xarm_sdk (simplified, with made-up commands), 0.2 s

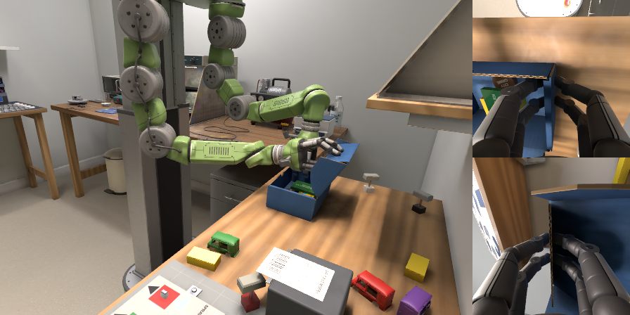R 595 -16 957, 98 3 20, 20 1 -98, 0, tips 18 -6 146, 18 6 146, -18 6 146, -18 -7 146. L 468 111 826, -1 -14 -99, 0 99 -14, 3, tips 18 9 145, 18 -10 146, -18 -8 146, -18 11 146. Base. Camera 731 -765 1199, -49 80 -34, 85 53 3
right.set_servo_cartesian([594.8, -15.9, 956.7, -78.4, 0.0, -88.3])
right.set_gripper_position(0)
right.move_thumb(18.5, -6.5, 146.1)
right.move_index(18.4, 6.1, 145.9)
right.move_middle(-18.4, 6.2, 145.6)
right.move_ring(-18.4, -6.5, 145.9)
left.set_servo_cartesian([467.8, 110.9, 825.5, -172.1, -0.4, -180.0])
left.set_gripper_position(19)
left.move_thumb(18.5, 9.1, 144.9)
left.move_index(18.4, -9.7, 145.7)
left.move_middle(-18.4, -8.5, 145.8)
left.move_ring(-18.4, 10.5, 145.8)
base.move(0.0, 0.0, 0.0)

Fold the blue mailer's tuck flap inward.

right.set_servo_cartesian([594.2, -16.5, 952.0, -78.4, 0.2, -88.0])
right.move_thumb(18.5, 15.1, 134.0)
right.move_index(18.4, -23.2, 126.7)
right.move_middle(-18.4, -22.9, 126.6)
right.move_ring(-18.4, 23.3, 127.1)
left.set_servo_cartesian([467.5, 111.1, 825.6, -172.0, -0.1, -180.0])
left.set_gripper_position(0)
left.move_thumb(18.4, -14.0, 131.8)
left.move_index(18.4, 27.2, 119.9)
left.move_middle(-17.9, 25.8, 122.3)
left.move_ring(-18.4, -25.7, 122.7)
base.move(-0.1, 0.2, 0.0)
